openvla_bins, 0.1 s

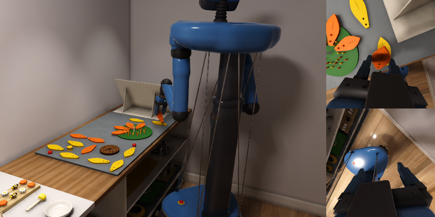R 409 109 2105, -4 95 32, 91 -10 40, 94. L -25 30 2018, -22 89 40, 82 -6 57, 51. Base. Camera 1527, 4 -95 -32

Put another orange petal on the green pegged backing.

128 128 128 128 128 128 255 123 130 120 117 153 143 111 128 128 128
